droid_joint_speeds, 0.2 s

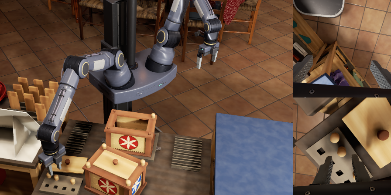R joints 57 49 -6 54 -6 60 -69, 342 -708 81, 0 1 -100, -20 98 1, 36. L joints -6 1 -1 120 -22 63 16, 332 239 282, 0 0 -100, 0 100 0, 110. Torso joints 477. Base. Camera 1396 -1118 1350, -59 52 -62, 63 77 4

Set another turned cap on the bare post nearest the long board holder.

[0.02, 0.09, 0.01, -0.05, 0.00, -0.05, -0.01, 0.67, 0.00, 0.00, 0.00, 0.00, 0.00, 0.00, 0.00, 0.00, 0.000, 0.000, 0.000, 0.00]
